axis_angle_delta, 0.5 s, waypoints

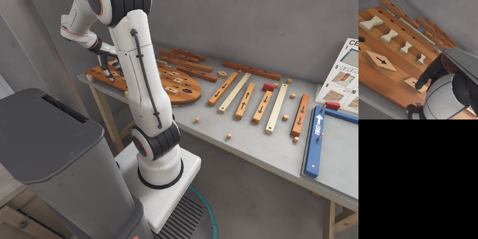R 301 456 958, 0 0 -100, 100 1 0, 23, tips 21 36 177, 22 98 178, 9 62 105, -14 57 94, -30 56 84. Base. Camera -196 -256 1409, 60 41 -69, 55 -83 -1

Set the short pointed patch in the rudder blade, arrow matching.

position: 3.3 -2.9 0.0; rotation: -0.11 0.01 -0.99 1.0; gripper: 3.4; thumb: 0.0 -0.8 0.0; index: -0.1 0.7 0.0; middle: 0.0 0.0 0.0; ring: -0.1 0.0 0.0; little: 0.0 0.0 0.0
base: 0.0 0.0 0.0
